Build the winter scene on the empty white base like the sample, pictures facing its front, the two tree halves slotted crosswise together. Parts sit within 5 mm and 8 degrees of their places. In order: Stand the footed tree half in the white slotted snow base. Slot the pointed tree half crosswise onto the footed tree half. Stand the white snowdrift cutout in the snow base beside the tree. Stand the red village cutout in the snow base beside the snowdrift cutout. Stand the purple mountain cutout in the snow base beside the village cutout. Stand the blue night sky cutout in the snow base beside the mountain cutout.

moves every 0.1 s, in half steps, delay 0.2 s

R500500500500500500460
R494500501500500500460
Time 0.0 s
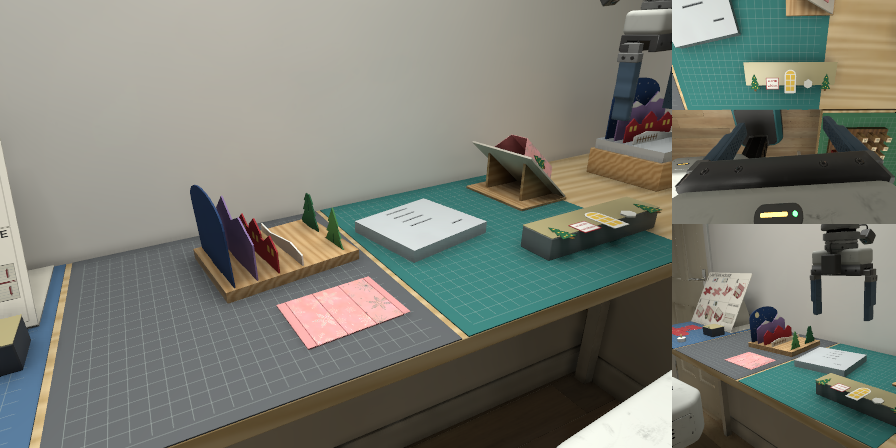C524 R608535408500600500587500550110e592430328

R488500503500500500460
R464500508500500500460
R435500514500500500460
R407500522500498500460
R388500527499498502460
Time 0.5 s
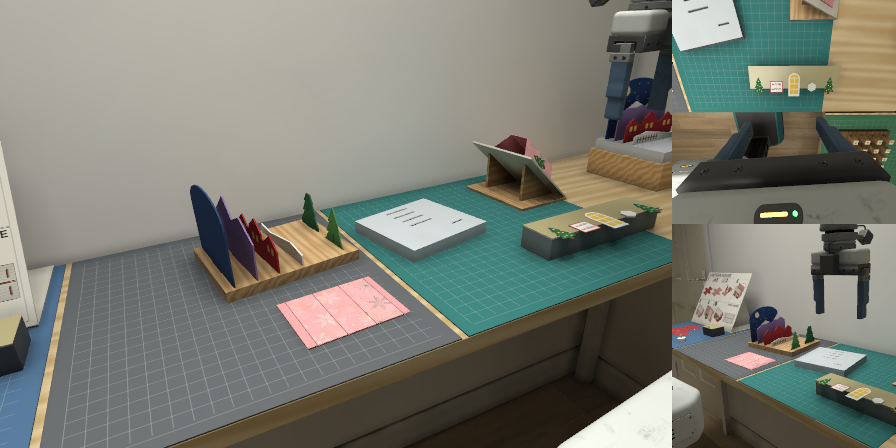C524 R601535410500600500587500550082e590431329

R380500529500500503460
R377498529502500501460
R376500528502498501463
R376508528
R376518531
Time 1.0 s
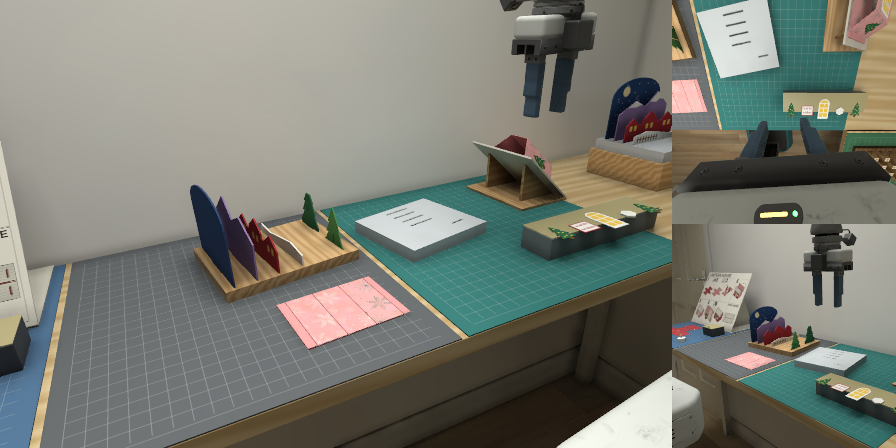C524 R569535417500600500586499551037e582433335

R376528531
R377536529
R377540529499498502500
R379540530
R376542531
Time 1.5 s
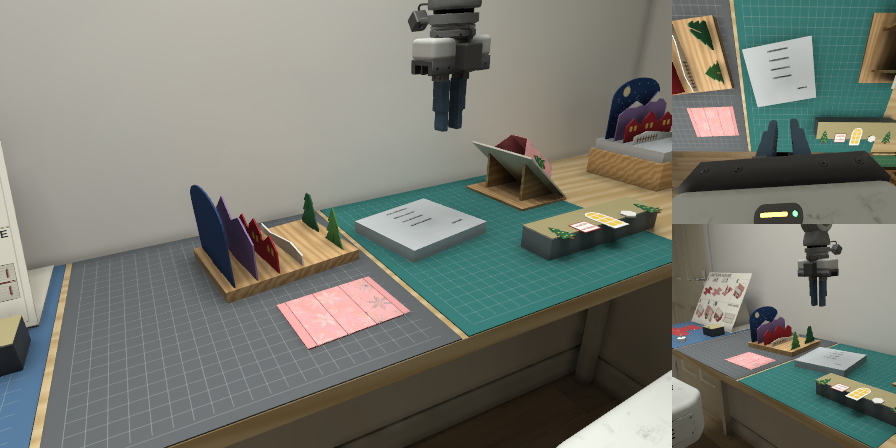C524 R540542424500600500586500551018e571438345

R376540531
R376540531
R379540530
R382542530502498501500
R400540526
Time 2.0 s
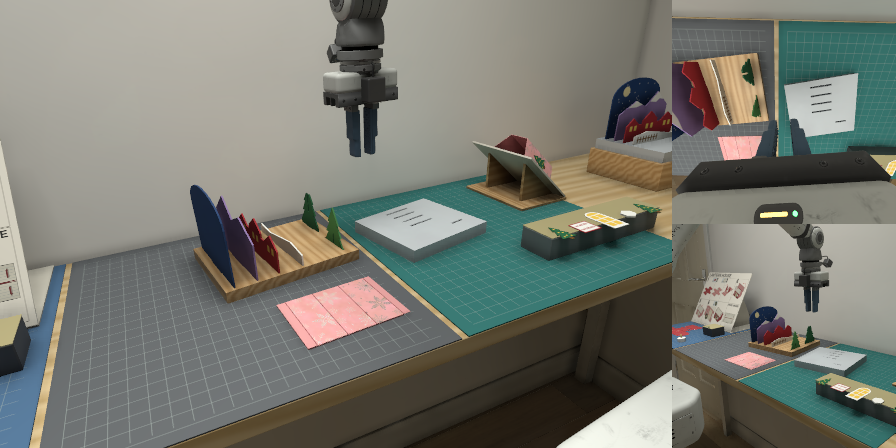C524 R507552432500600499586500552018e553452358

R424538519
R455528511
R478518506
R493508502
hold
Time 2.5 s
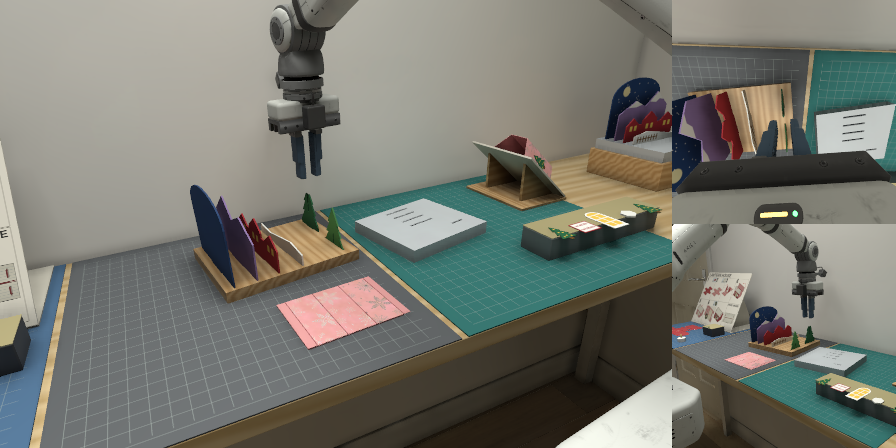C524 R486562437500600500585500552018e538470367

hold
hold
R502504501
R500530503
R498558506
R498564506
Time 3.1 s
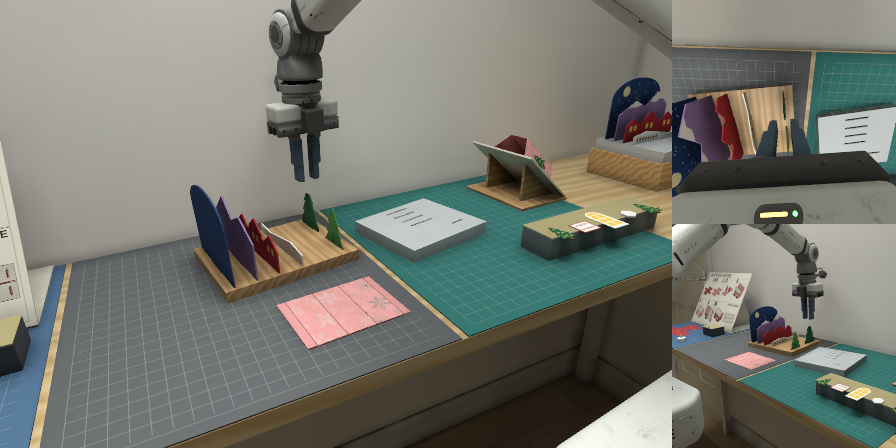C524 R486565437500600500585500552018e537471367

R500554503
R501534498
R501516498500498500482
R500506500
R500502500500500500500
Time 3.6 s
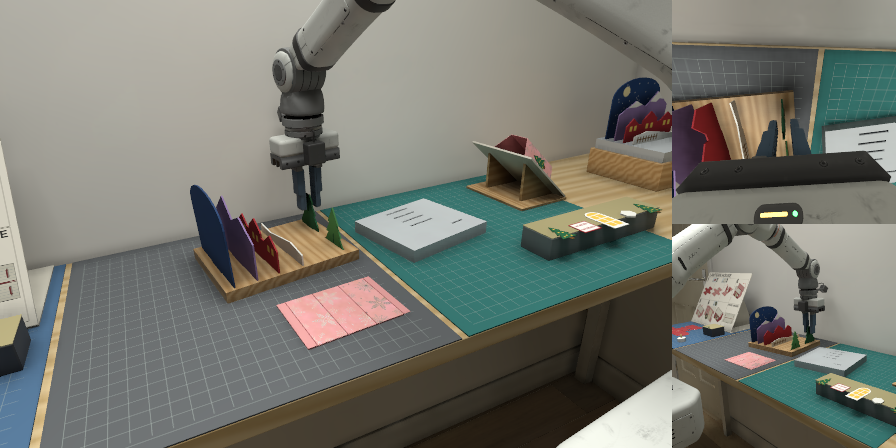C524 R486577438500600500585500553018e535477370

hold
hold
hold
R500496500
R500484500
R501468498
